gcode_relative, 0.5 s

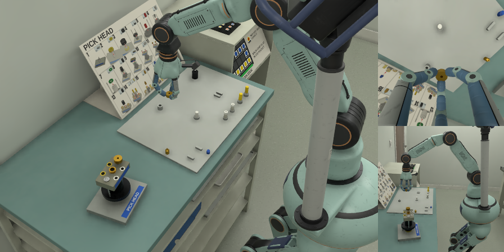R 506 147 132, 1 0 -100, -25 97 -1, 19, tips 0 -17 146, 16 9 146, -15 9 146. Base. Camera -285 889 1041, 49 -52 -70, -72 -69 1

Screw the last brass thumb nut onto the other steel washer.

G91 G1 X-35.7 Y91.0 Z18.6 A-0.2 B-0.1 C27.7 S4.4
